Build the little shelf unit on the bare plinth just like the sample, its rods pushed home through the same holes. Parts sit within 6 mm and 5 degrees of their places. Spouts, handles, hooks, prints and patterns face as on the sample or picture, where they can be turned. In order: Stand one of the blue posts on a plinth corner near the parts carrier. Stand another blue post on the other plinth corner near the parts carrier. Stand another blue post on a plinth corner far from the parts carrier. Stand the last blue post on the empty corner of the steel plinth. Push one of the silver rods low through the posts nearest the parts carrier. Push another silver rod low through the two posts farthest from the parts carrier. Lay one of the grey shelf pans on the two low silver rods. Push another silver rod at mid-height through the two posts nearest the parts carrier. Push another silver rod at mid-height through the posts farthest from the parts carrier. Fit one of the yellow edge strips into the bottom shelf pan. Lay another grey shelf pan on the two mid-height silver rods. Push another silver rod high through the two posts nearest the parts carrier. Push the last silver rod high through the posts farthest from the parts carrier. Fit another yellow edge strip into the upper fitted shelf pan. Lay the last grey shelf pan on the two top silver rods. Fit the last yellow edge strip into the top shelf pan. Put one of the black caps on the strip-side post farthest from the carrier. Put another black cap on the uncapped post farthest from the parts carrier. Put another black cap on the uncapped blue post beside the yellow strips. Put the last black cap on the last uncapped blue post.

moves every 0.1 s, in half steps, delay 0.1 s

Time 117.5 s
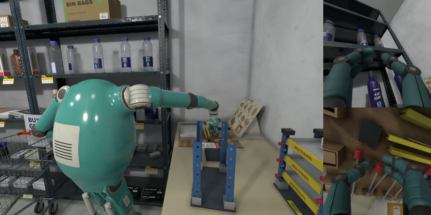C512 R594623562508599510477492597023t500477646i512519647m488517646e540545504 L399552572547417531582527450015t500517645i512485646m488485646e307586520

Rt500500501m500503501
Rt500501500
Rm500504502
Rt500501500
R500500500t500501500m500504502
R498492500
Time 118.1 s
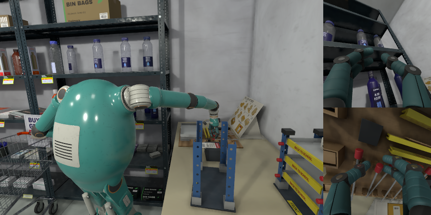C512 R594623562508599510477492597022t500479646i512519647m488518646e540545503 L398552572547417531582527450015t500517645i512485646m488485646e307586520

R498482500m500505502
R496472498500500502500m500503501
R496470496t500501499m500499499
R496474498
